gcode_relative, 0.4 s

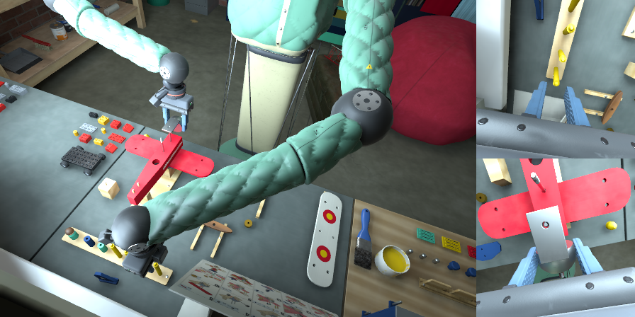R 507 -196 177, 14 0 -99, 0 -100 0, 56. L 932 -34 135, 0 0 -100, -100 0 0, 30. Base. Camera 1080 187 854, -60 -15 -78, -35 93 9

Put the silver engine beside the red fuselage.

T1 G91 G1 X0.2 Y0.3 Z-38.2 A0.0 B0.0 C0.0 S45.7
T2 G91 G1 X-1.1 Y-1.3 Z-39.2
